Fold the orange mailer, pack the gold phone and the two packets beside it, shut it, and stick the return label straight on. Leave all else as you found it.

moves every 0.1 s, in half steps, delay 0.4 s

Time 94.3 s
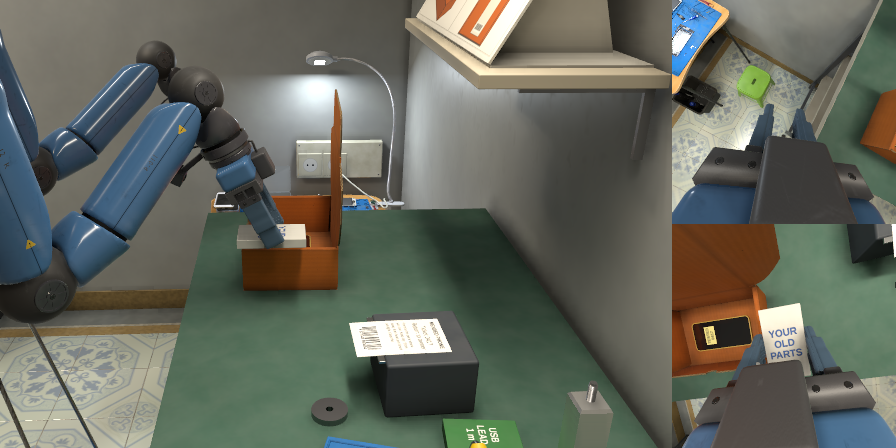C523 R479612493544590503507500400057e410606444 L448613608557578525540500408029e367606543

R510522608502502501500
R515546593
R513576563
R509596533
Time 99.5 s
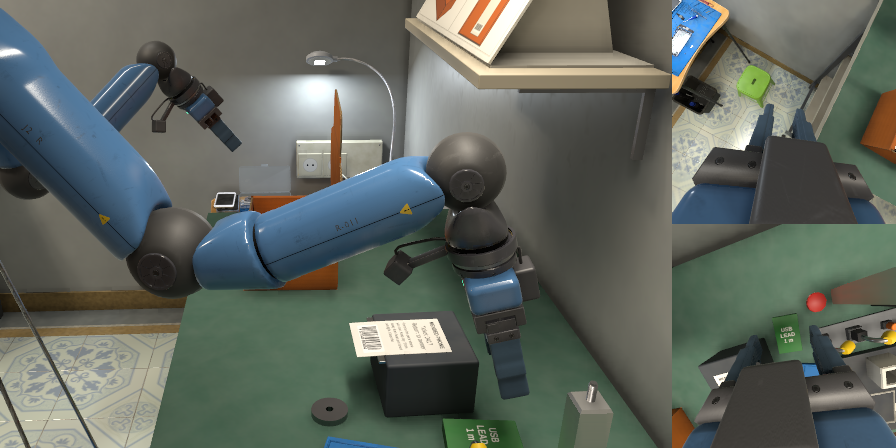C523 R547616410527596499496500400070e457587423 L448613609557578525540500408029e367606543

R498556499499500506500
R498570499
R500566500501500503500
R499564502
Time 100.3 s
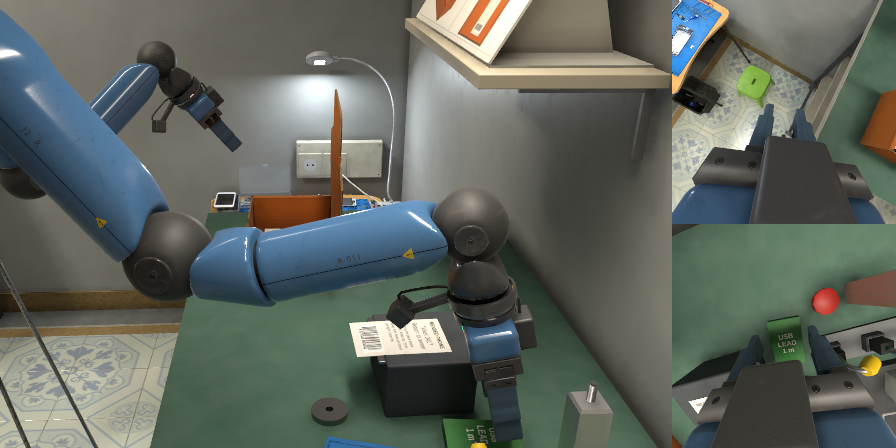C523 R547631410524597500496500400066e456588423 L448613609557578525540500408029e367606543

hold
hold
hold
hold
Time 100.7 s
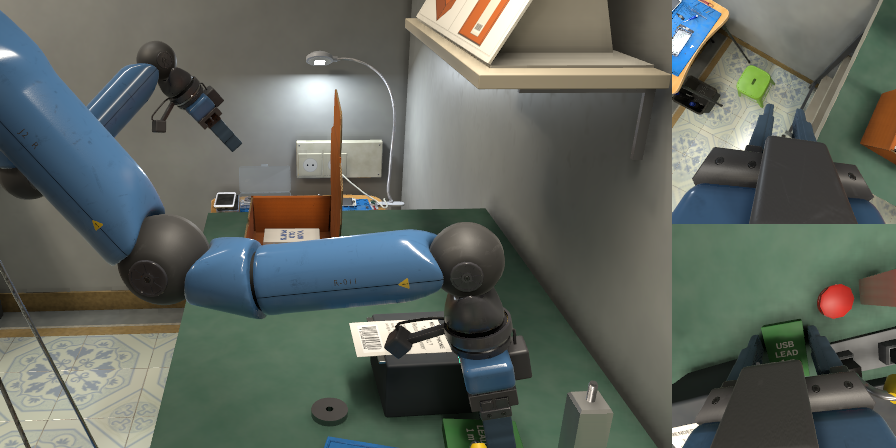C523 R547639410524597500496500400066e454589423 L448613609557578525540500408029e367606543

hold
R498498499
hold
hold
hold
R500498500500500500497
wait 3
R500500500500500500497
hold
R500500500500500500497
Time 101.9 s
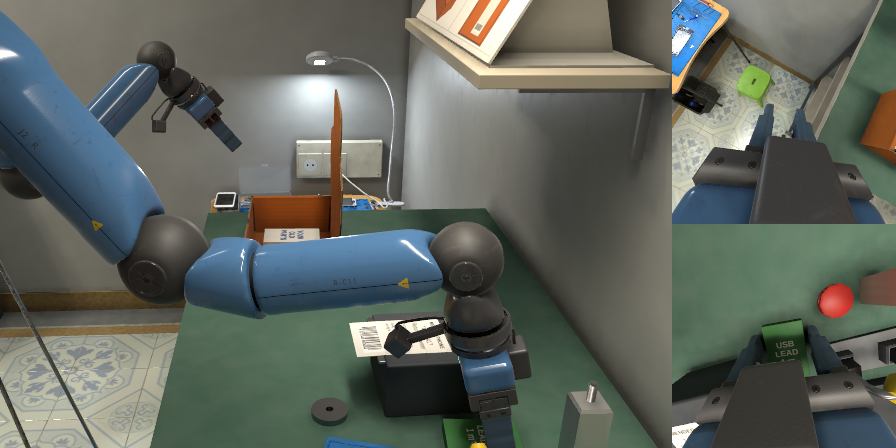C523 R547639410524597500496500400066e454589423 L448613609557578525540500408029e367606543

hold
R500498500500500500497
hold
R500500500500500500497
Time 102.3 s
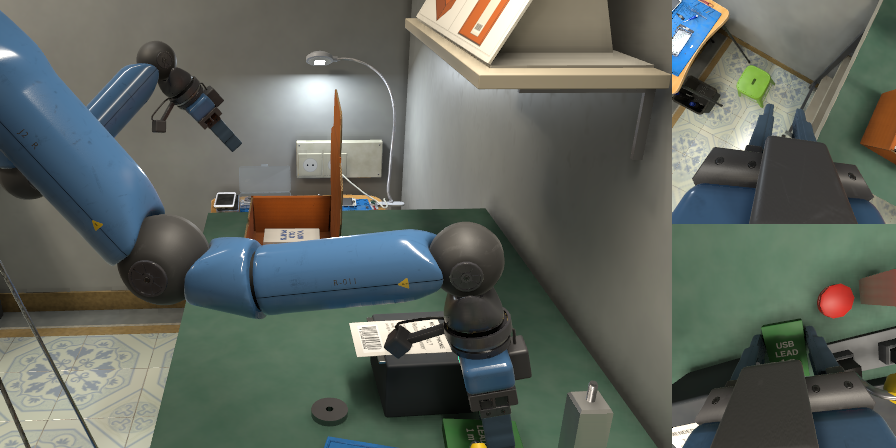C523 R547639410524597500496500400057e454589423 L448613609557578525540500408029e367606543

hold
hold
hold
hold
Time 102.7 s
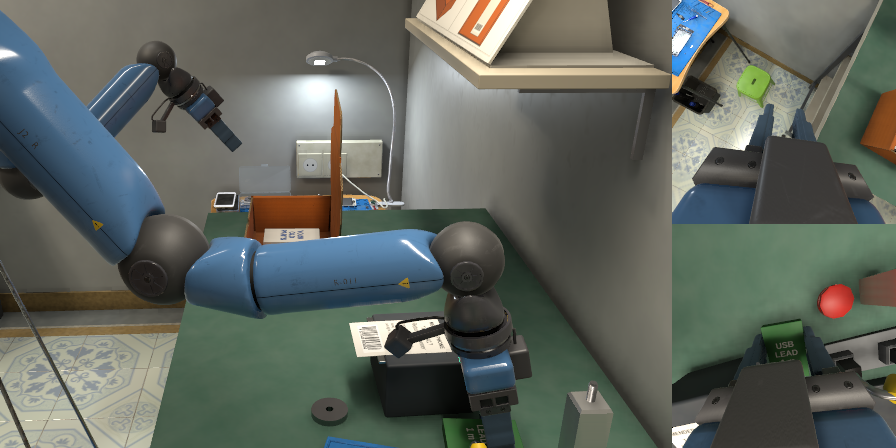C523 R547639410524597500496500400053e454589423 L448613609557578525540500408029e367606543

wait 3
R496450500
R489400499
R471382502
R447396509
R430430538
R420464569500498500500
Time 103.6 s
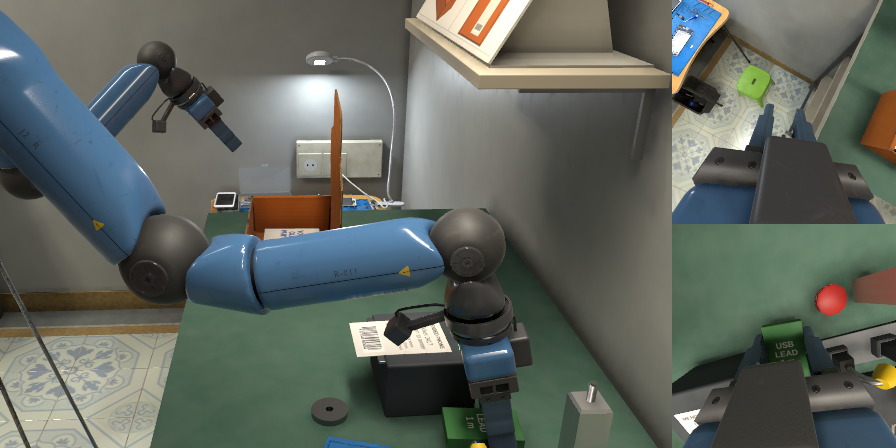C523 R546632410524597500496500400053e454589423 L448613608557578525540500408029e367606543

R416486587500498496500
R416492591501498489500
R416494591500498487500
R416496591501498487500
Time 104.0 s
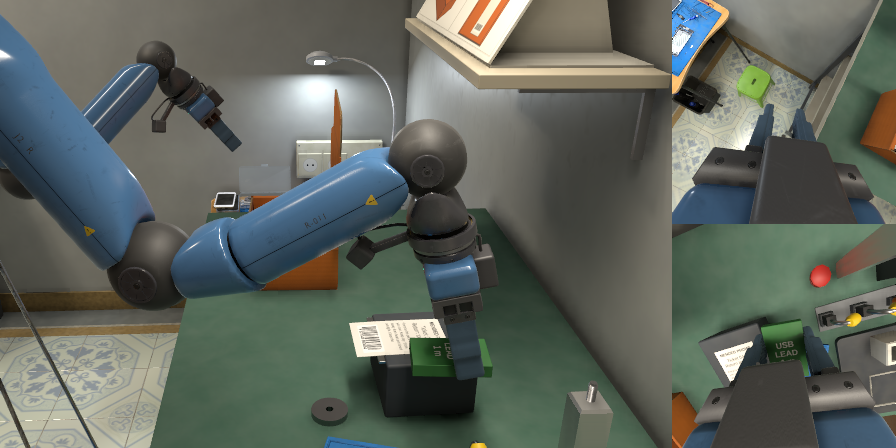C523 R534613416524597500496500400053e451591425 L448613608557578525540500408029e367606543

R416496591502496490500
R417496589503496493500
R417496589505496494500
R416496591507496494500
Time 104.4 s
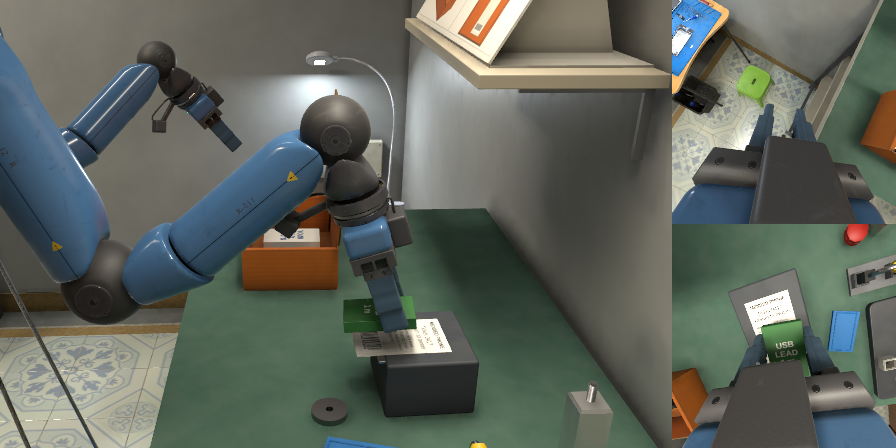C523 R516611436533595500498500400053e434601433 L448613609557578525540500408029e367606543

R416494591507496494500
R420494593508496497500
R429498597507496499500
R441502605506494501500
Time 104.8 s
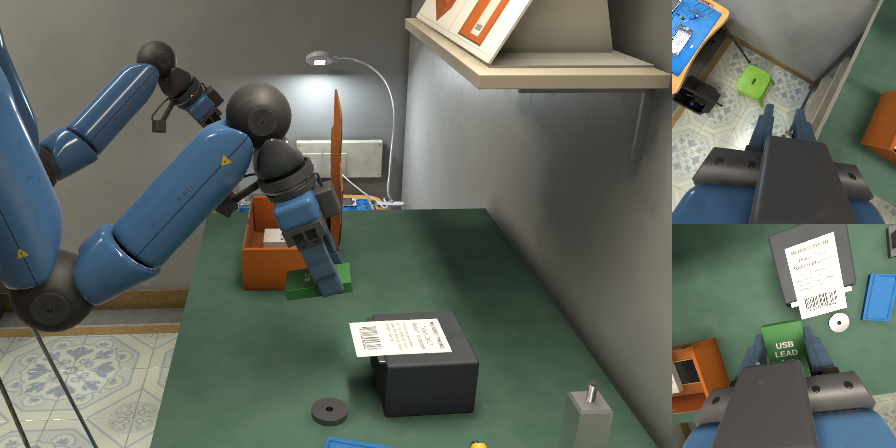C523 R498611455538592503501503400053e417606437 L448613609557578525540500408029e367606543

R470506614506496505500
R498512618503496508500
R515514621500496509500
R520518619497498512500
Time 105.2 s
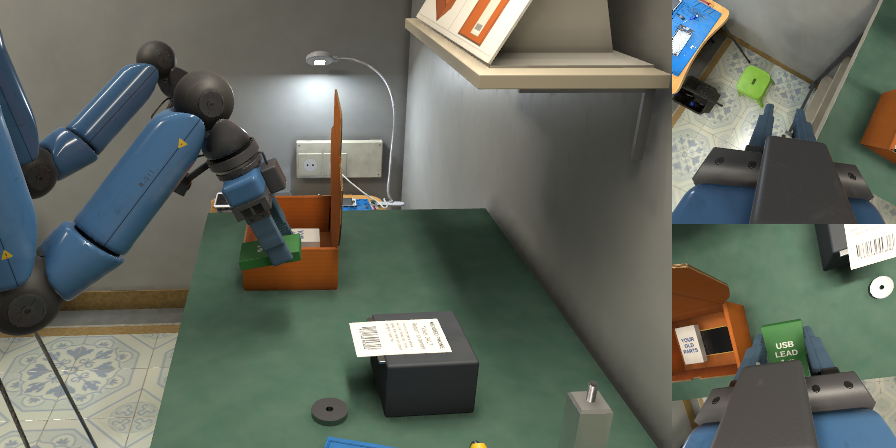C523 R481610476541591508504507400053e407607437 L448613608557578525540500408029e367606543

R523534608490502517500
R524556591484502521500
R521584560489502515500
R513600530
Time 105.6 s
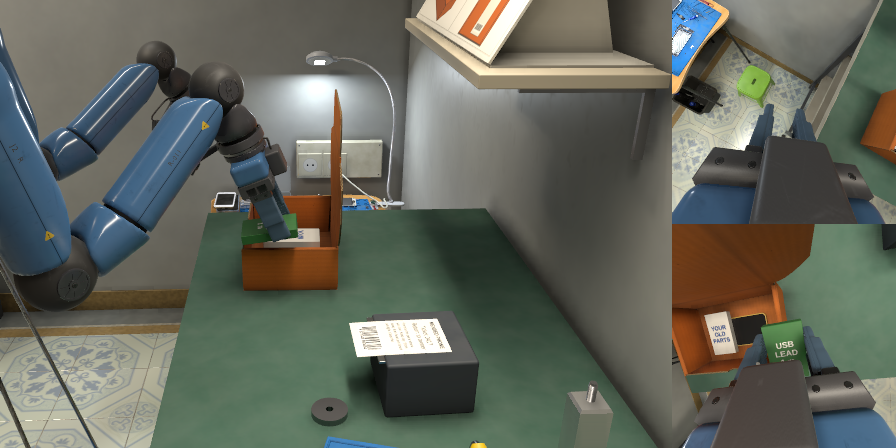C523 R481613502535593509506508400053e414605447 L448613609557578525540500408029e367606543

R504576511
R499538502
hold
R500504500
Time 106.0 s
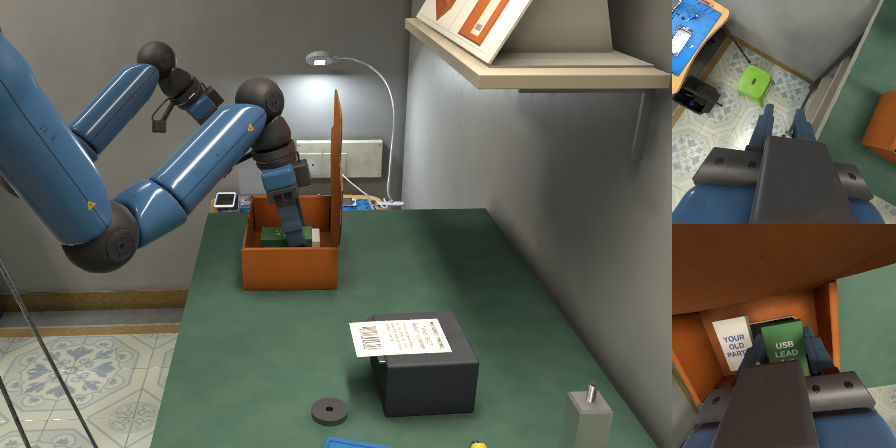C523 R486628518524597500504499400053e424599461 L448613609557578525540500408029e367606543

hold
hold
R500500500500500500513 L500500500500500500514
hold
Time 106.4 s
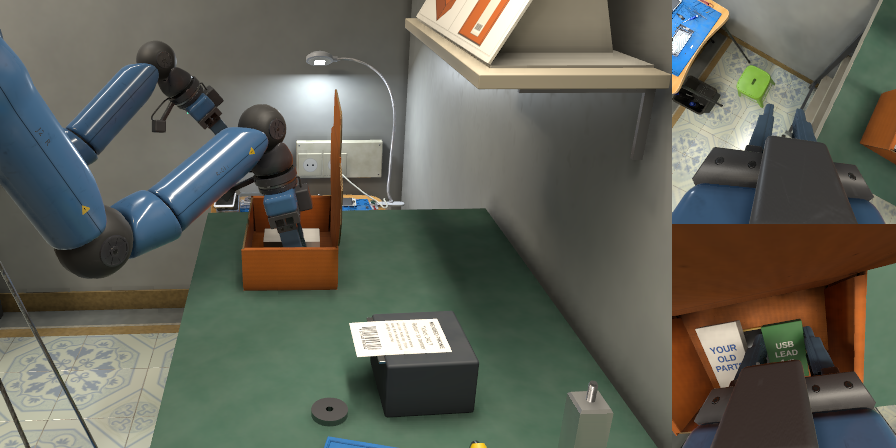C523 R486636519524597501504500400053e422600460 L448613608557578525540500408029e367606543

hold
hold
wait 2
R500492500
R498458499
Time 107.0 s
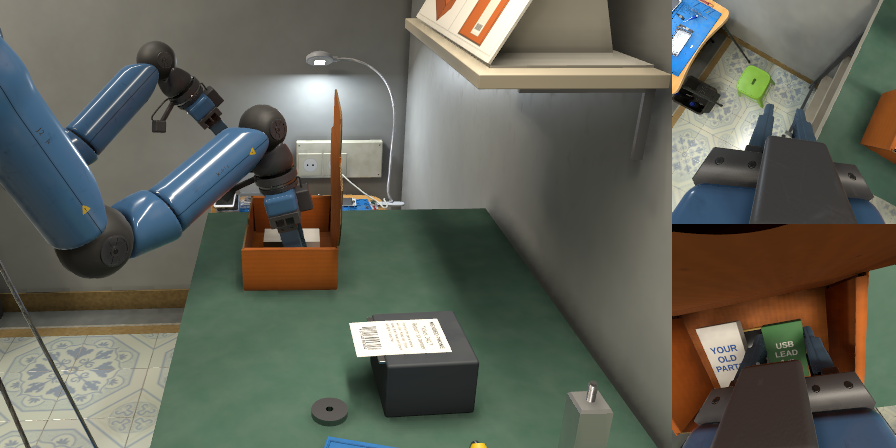C523 R486636519524597501504500400053e423600460 L448613609557578525540500408032e367606543

R496420498501500498500
R485404493508498493500
R478412490511496490500
R484448491508498493500
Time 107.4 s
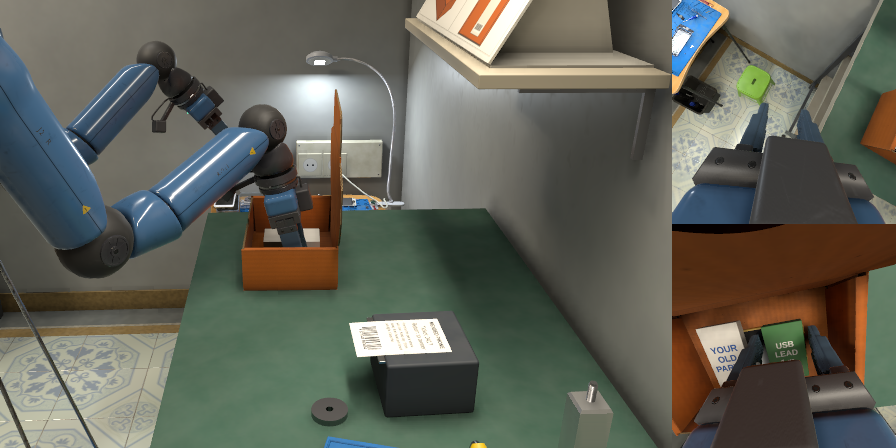C523 R486636519524597501504500400066e423600460 L448613609557578525540500408043e367606543

R494482495
hold
hold
hold
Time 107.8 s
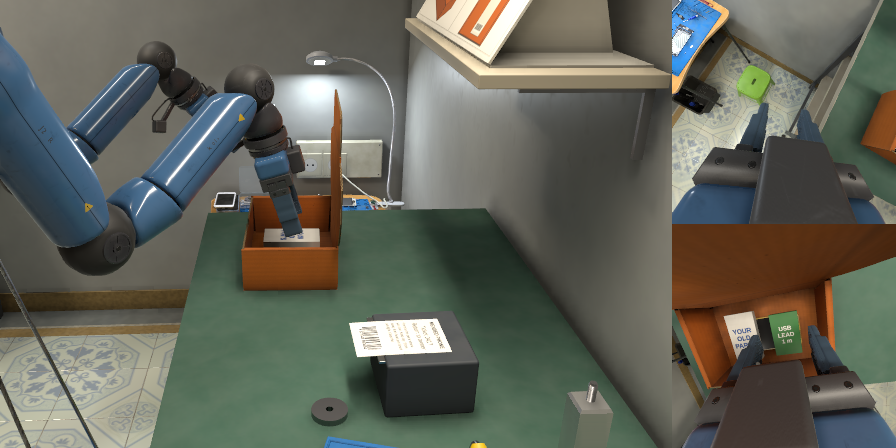C523 R484617518528596506506505400066e423600461 L448613609557578525540500408043e367606543

R500500500
hold
L500496500
L500498500
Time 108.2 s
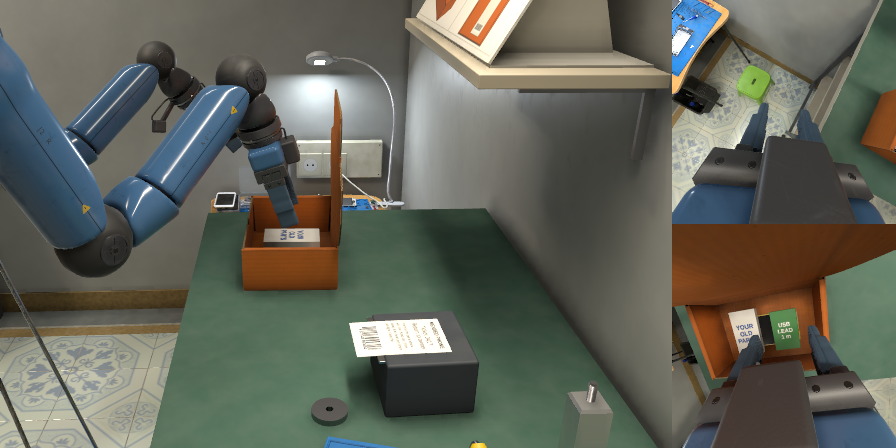C523 R483615517529595507506506400066e422600460 L448613609557578525540500408043e367606543

hold
hold
hold
B499502498
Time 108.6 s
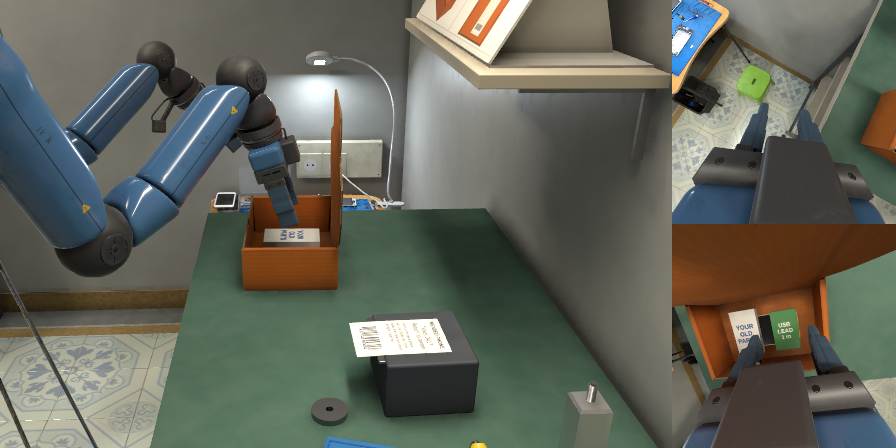C523 R483615517530595507506506400066e422600460 L448613609557578525540500408043e367606543

B496510491
B493520481
B490530472
B487537467
L496500505 B486540464
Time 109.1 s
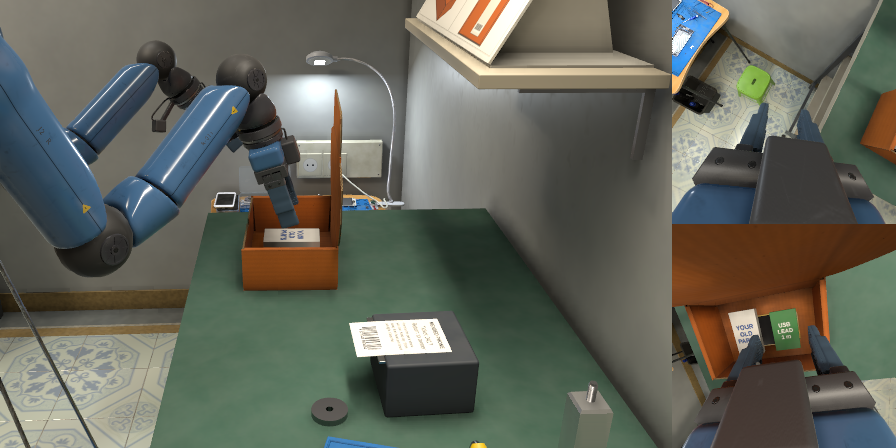C523 R483615517529595507505506400066e422600460 L448613609557578525540500408043e367606544

B486540463
B487537465
R503502497500500500500 B489531470
B492523478
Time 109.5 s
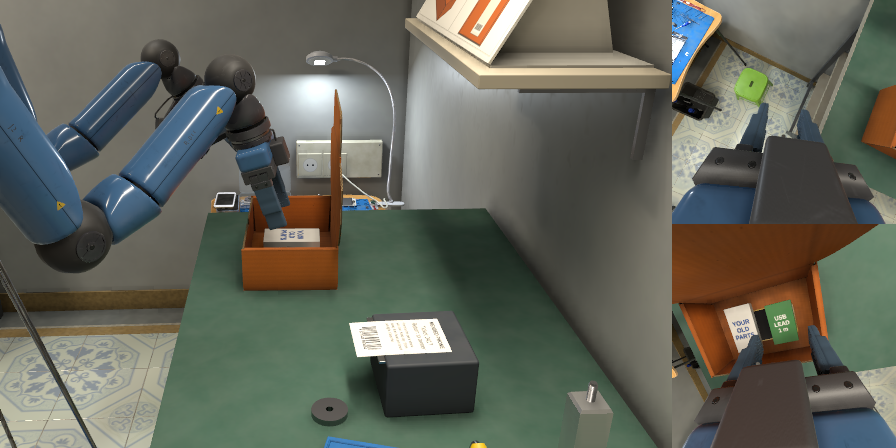C523 R477615516530595505498506400066e412600465 L450613610558578521532501405043e364606552

B496513487
hold
hold
hold
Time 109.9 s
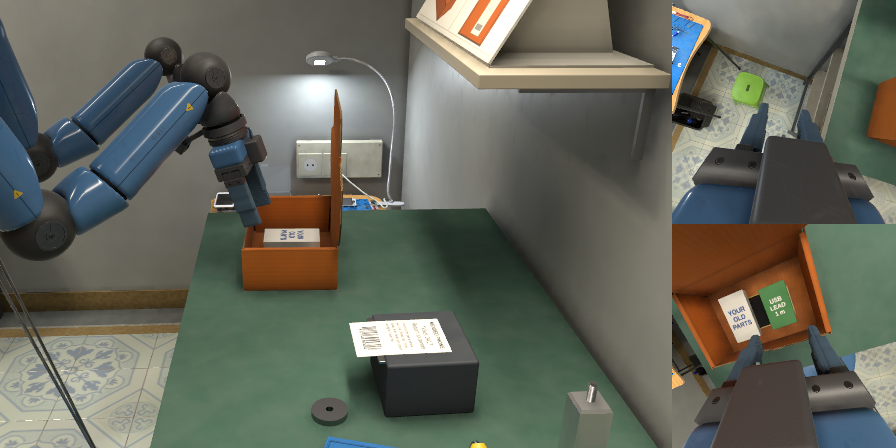C523 R469615517531595501487506401066e399600472 L452613613561578514522500402043e360606564

hold
hold
hold
hold
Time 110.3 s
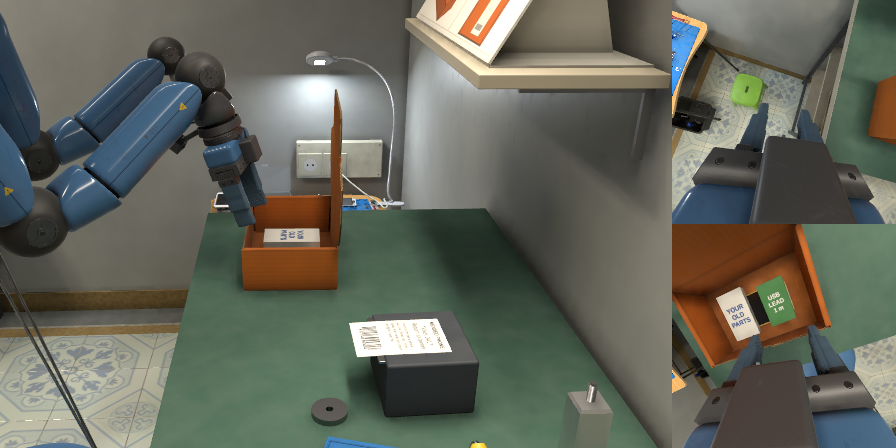C523 R468615517531595501485506401066e397600474 L453613614561578513520500402043e360606566

hold
hold
hold
R509480471530512507478 L527480479500534500500
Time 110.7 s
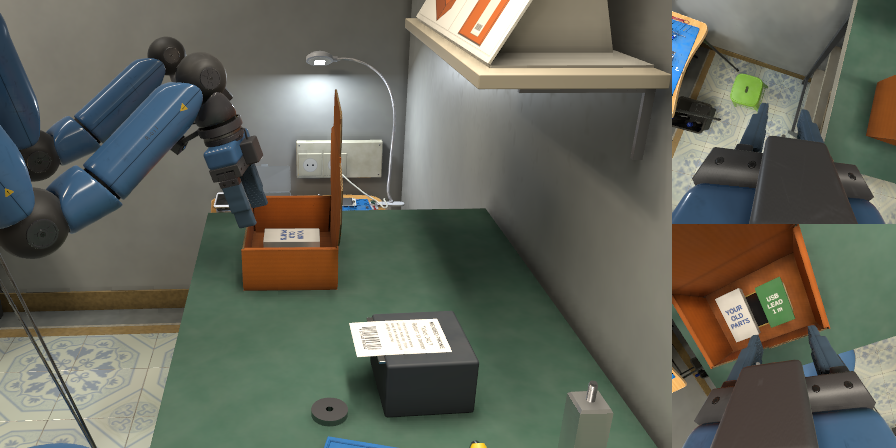C523 R468615517531595501485506401066e397600474 L453613613561578513520500402043e360606566

R518460442559524516500 L554460459499570502500
R524454429569530523500 L566452451499582502500
R526456430568534529500 L568452448500582500500
R524456434567534535500 L567454445500582500500
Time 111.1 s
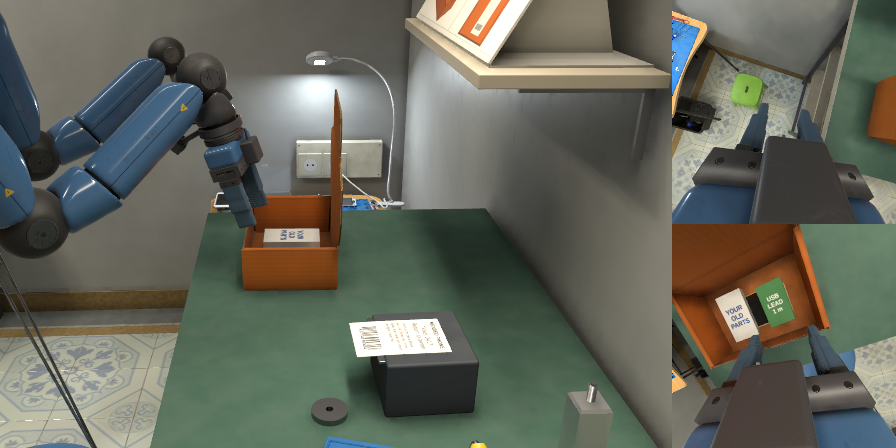C523 R468615517530595501485506401066e397600474 L453613613561578513520500402043e360606566

R522454438565532541500 L565456444499580502500
R526454448561528548500 L568460439499576502500
R534454460556522555500 L573466432499572497500
R545454474550516558500 L576472427500566496500
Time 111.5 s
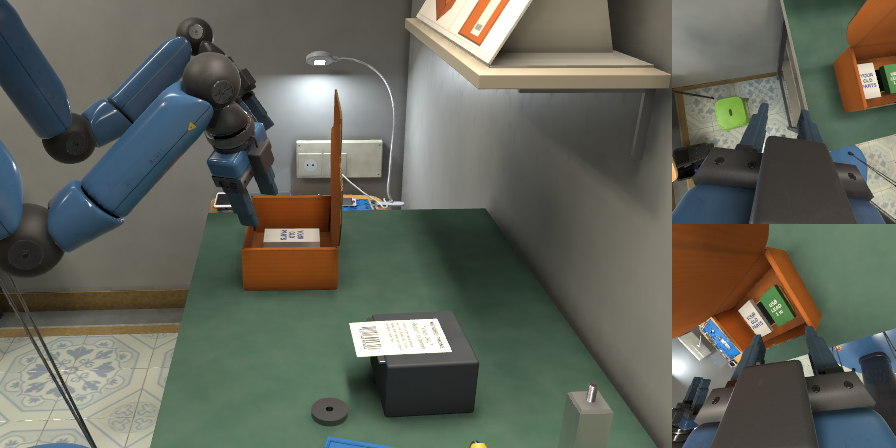C523 R473606503520589541460545420052e400602461 L466603603557579478463500407043e377599578

R550456488543510559500 L572476430501560494500
R546464497535504549500 L559482444502550496500
R534472503525500536500 L543486458501540503500
R529474504522500530500 L536488464502538505500
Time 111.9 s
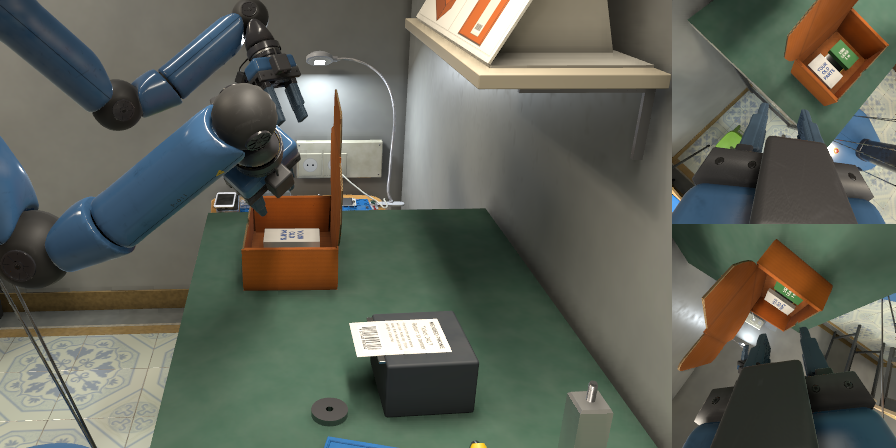C523 R479596491504566575427553458044e409599449 L482595590535579449417500444043e399584585

R533472504523504531500 L529488470502532505500
R546464506535516538500 L516494483501516503500
R552460515542526542500 L504498495500504500500
R542466542537524535500 L497500501500500500500
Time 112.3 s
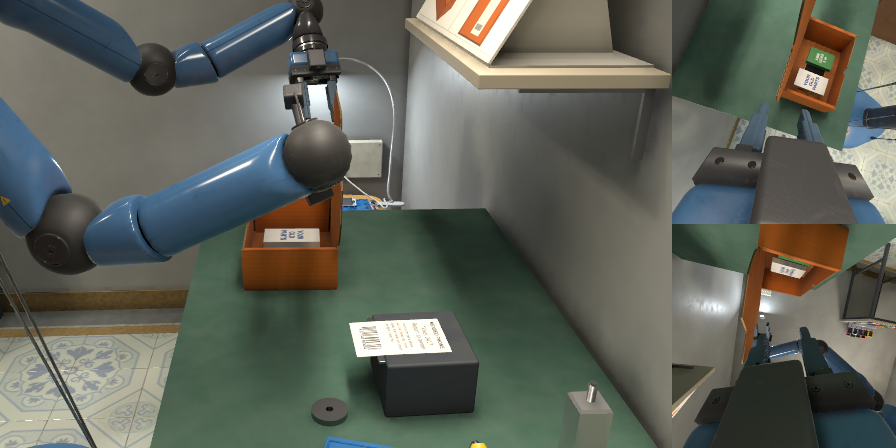C523 R489588489487541590409531473044e422590445 L495590576513578439402501481043e416567584

R527476556527516523500 L497500503
R513488539512508512500
R503496512503504503500
hold
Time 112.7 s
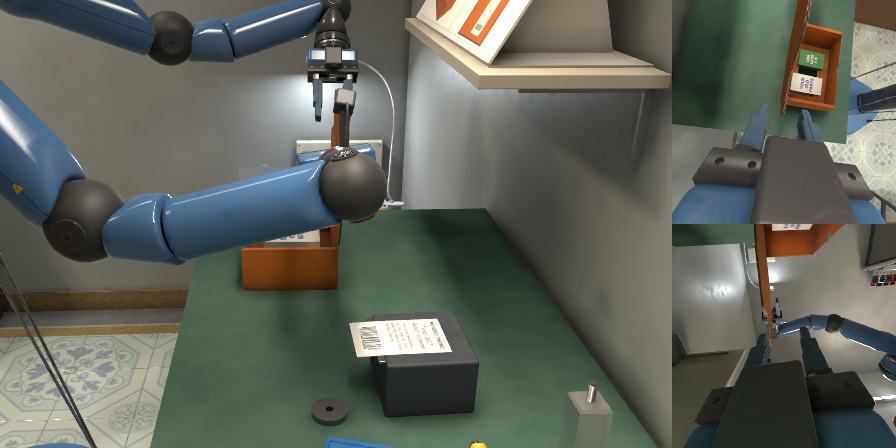C523 R499581491489513599401508488044e427586443 L500589572501579439400499496043e424554583

hold
hold
hold
L499500502
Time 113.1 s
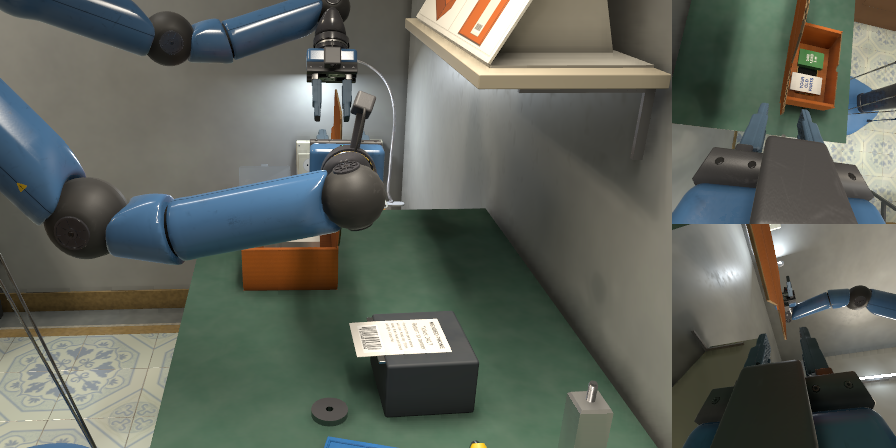C523 R503577499496500600400498496044e426587446 L499589573501579438400499496043e424555583

R498498504 L499500502
hold
hold
R497500516501500498500 L499520484
